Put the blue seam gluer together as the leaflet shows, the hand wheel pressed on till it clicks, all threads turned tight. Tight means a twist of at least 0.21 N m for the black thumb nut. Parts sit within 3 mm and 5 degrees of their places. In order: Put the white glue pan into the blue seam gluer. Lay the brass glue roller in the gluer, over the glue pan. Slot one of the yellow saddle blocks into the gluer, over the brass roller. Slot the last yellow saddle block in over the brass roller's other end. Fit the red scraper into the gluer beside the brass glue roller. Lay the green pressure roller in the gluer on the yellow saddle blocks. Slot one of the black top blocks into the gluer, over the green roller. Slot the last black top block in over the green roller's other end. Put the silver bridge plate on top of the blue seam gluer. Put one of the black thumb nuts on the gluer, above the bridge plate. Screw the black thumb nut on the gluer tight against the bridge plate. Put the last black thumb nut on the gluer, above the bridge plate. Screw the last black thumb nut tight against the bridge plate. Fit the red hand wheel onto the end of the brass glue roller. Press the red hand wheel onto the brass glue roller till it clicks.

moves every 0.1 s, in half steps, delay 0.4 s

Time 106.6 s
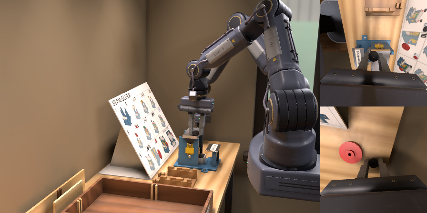C512 R546636706499600500505500600026e582510688 L534605625500600500406500534025e587499591

L500498497500608500500
L500498497500606500500
L500498497500606500500e462492478
L500498497499608498500
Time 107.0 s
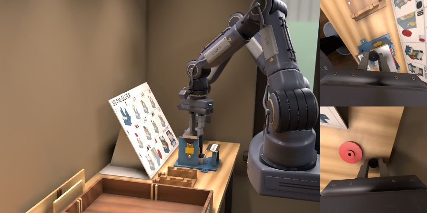C512 R546636706499600500505500600026e582510688 L534605625500600500436500577025e581496587

L500498497499608498500
L500498497499608498500
L500498497500604500500
L500498497500606500500
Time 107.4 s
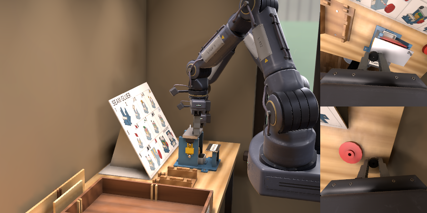C512 R546636706499600500505500600026e582510688 L534605625499600500512500599025e573494581

L500500497500608500500
L500500497500606500500e468506483
L500500497498608501500
L500500497498606501500
